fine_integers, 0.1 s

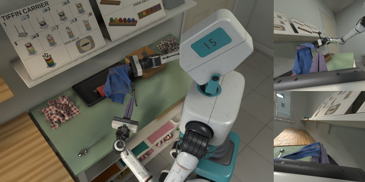R 608 -76 1015, 78 63 -8, 63 -78 4, 5. L 429 28 956, 21 -96 20, -97 -23 -6, 2. Base. Camera 51 764 1942, 29 -61 -74, -90 -43 0
60779,-7637,101451,-19139,-7159,-17818,541,42927,2830,95585,11825,-10047,15189,170,0,0,0

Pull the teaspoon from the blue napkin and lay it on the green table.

61487,-8907,102256,-19474,-6615,-17913,0,42116,3880,94897,11763,-10254,15043,0,-3,5,0
